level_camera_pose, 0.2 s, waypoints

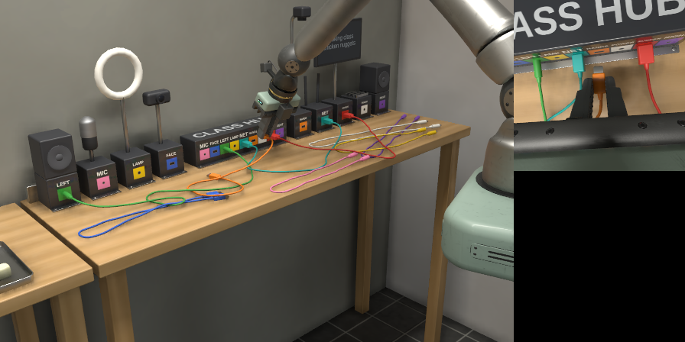R 9 433 1441, -32 89 33, 78 6 62, 15. Camera 497, -1 35 94, 100 3 0
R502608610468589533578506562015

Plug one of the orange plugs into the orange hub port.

R501614613467589532577505564000
